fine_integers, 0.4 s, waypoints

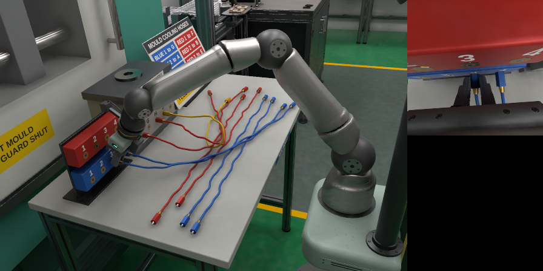R 656 249 69, 50 -1 -87, -2 -100 0, 16. Base. Camera 47 943 664, 37 -77 -52, -92 -39 -8
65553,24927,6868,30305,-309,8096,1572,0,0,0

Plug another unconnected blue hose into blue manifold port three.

65450,24935,6868,30285,-322,8177,0,-3,-6,2
